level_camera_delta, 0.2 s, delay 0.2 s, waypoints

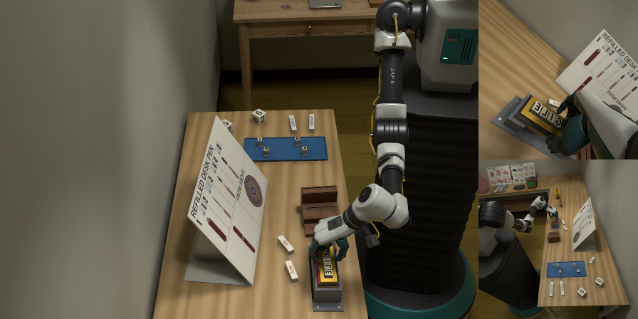R 172 1152 927, -2 100 2, -100 -2 3, 30, tips 15 16 124, 15 78 125, 6 43 74, -10 40 66, -21 39 59. Base. Camera 1237, -3 65 76, 100 5 0

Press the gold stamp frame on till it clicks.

R500500500500500500479t500513499i501486499m500500497r500500497l500500498 B500500501
